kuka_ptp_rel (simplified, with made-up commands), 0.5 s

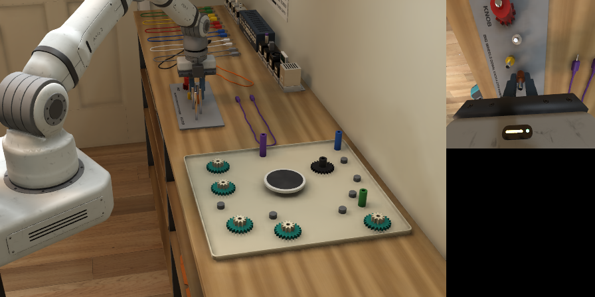R joints -24 61 69 0 50 144, 680 278 35, 0 1 -100, 86 -50 0, 17. Torso joints 580. Base. Camera -367 -1116 837, 55 67 -49, 77 -64 -1

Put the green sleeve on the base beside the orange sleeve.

PTP_REL {A1 0.00, A2 -0.37, A3 0.01, A4 0.02, A5 0.43, A6 -0.02}
GRIP(27.7)
